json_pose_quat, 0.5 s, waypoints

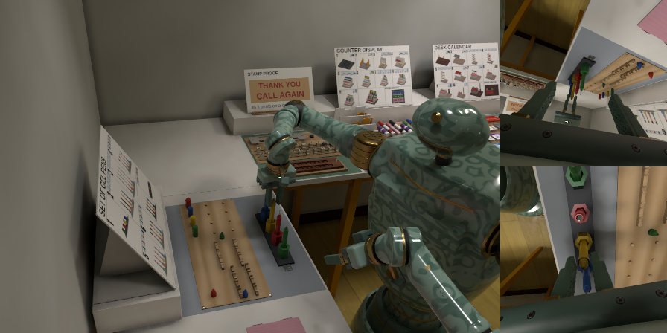R 365 -346 123, 0 -1 -100, 99 -11 0, 24. L 385 -7 197, -2 -71 -71, 100 -2 0, 80. Base. Camera 990 510 901, -45 -72 -53, -87 50 5
{"right": {"position": [0.365, -0.346, 0.123], "rotation": [0.003, 0.747, 0.665, -0.002], "gripper": 0.024}, "left": {"position": [0.385, -0.007, 0.197], "rotation": [0.267, 0.659, 0.647, -0.275], "gripper": 0.080}, "base": [0.000, 0.000, 0.000]}

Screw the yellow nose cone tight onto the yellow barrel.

{"right": {"position": [0.365, -0.345, 0.123], "rotation": [-0.001, 0.446, 0.895, -0.003], "gripper": 0.013}}
